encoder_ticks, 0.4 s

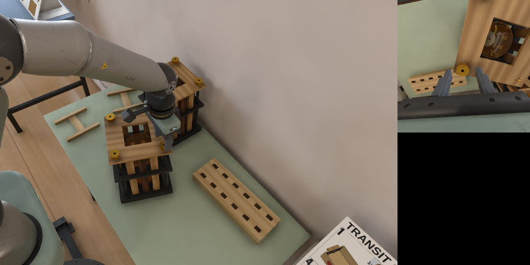R joints 16 21 20 114 -10 46 14, 490 7 297, 1 0 -100, 7 100 0, 46. Torso joints 591. Base. Camera 214 -436 985, 42 46 -78, 78 -62 6
2225,2288,2271,3350,1933,2568,2205,46,591,0,0,2048

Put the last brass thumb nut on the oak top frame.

2164,2264,2312,3329,1939,2617,2210,46,591,0,0,2048
